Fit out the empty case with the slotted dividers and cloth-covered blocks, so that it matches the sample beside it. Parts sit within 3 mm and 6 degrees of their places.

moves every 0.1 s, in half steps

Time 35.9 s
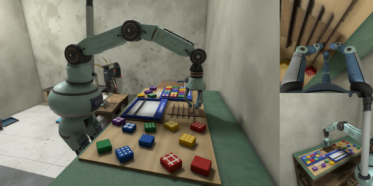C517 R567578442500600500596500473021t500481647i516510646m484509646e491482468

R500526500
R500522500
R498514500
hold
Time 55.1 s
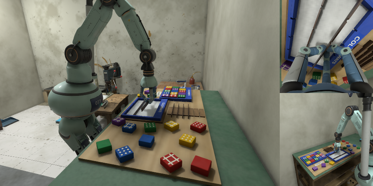C517 R510576460501600499595499469000t500491644i505504642m495504642e466440476

R500514500500490500500
R500512500
hold
hold
hold
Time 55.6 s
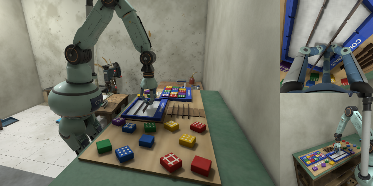C517 R510578460501600499596499472000t500491644i505504642m495504642e467441475

hold
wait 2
R500502496504500506500
R500504494506502512500
R502504494506502516500
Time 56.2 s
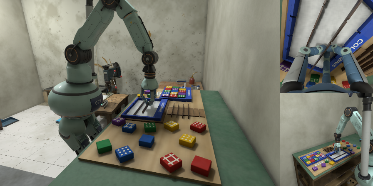C517 R509579459495600502596506472000t500491644i505504642m495504642e469443474

R502504498504500514500
R500504500502500508500
R500504500
hold
